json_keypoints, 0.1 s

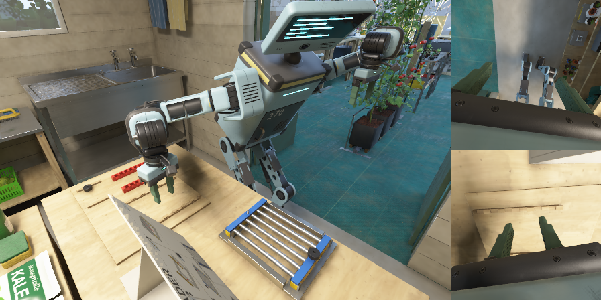R 212 -641 110, 0 0 -100, 30 -95 0, 44. L 351 175 275, 0 0 -100, 0 -100 0, 110. Base. Camera 782 -807 597, -70 50 -51, 59 81 -2
{"right": {"points": [211.9, -641.1, 230.0, 202.5, -610.0, 110.1, 221.9, -671.0, 109.9]}, "left": {"points": [351.8, 175.2, 395.3, 351.6, 110.5, 275.2, 351.3, 240.5, 275.4]}, "base": [0.0, 0.0, 0.000]}

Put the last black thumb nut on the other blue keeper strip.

{"right": {"points": [161.2, -673.6, 230.5, 147.8, -643.9, 110.6, 173.5, -702.5, 110.3]}, "left": {"points": [352.0, 175.0, 395.1, 351.8, 110.3, 274.9, 351.5, 240.3, 275.3]}, "base": [0.0, 0.1, 0.000]}
